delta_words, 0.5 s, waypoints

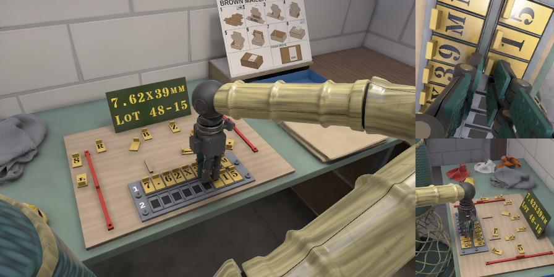R 14 583 605, 0 100 0, 45 0 -89, 16. Base. Camera 632, 1 61 79, 100 -2 0

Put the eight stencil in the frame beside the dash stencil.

R left 30 up 24 away 6 cw 1 B500500500
